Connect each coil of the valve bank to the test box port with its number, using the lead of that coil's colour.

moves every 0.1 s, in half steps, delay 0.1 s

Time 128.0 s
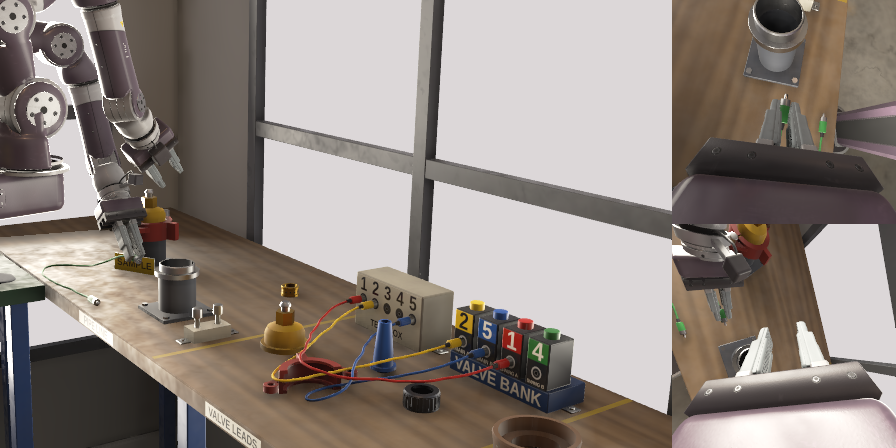C514 R415595731521573565571443541036e385488674 L400638740539577449421500439013e356529757

R408578494448496523500 L533466523
R404578492445496518500e489516589 L529472521e500494502
R408578490444498510500 L526476518e508488503
R410578491445500504500 L522478513
R413580487445504500500 L517482509
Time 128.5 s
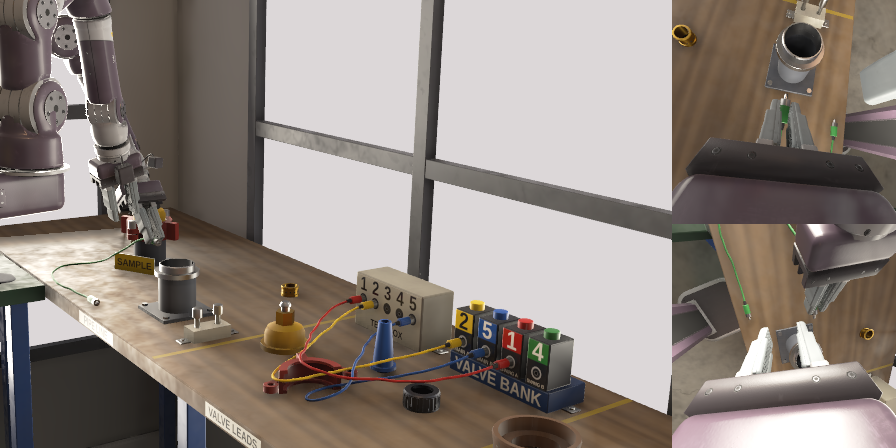C514 R392616730507597522577481561036e382493692 L408630746539577449421500439013e357525758

R421580484446508494500 L513482506
R443580489456506493500 L507490505
R466578497476502496500
R486566498
R496550497
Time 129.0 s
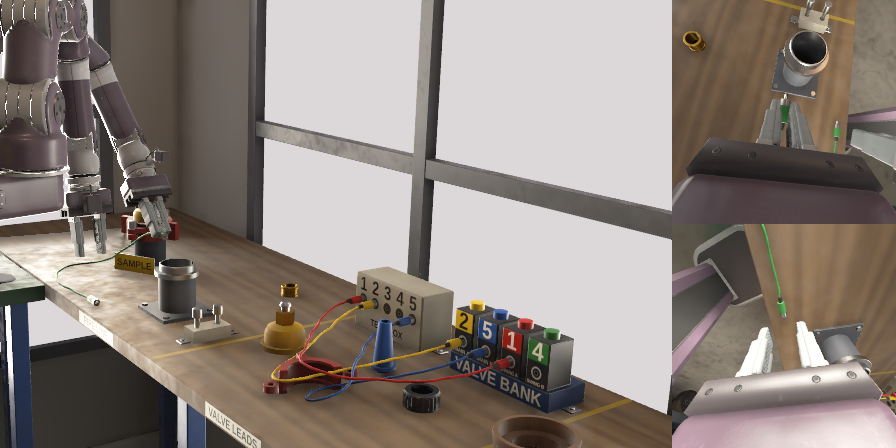C514 R377637728511598485579500561036e371514710 L411627747539577449421500439013e358524758

R500530498
R500512498
R500502500 L500498500
hold
hold
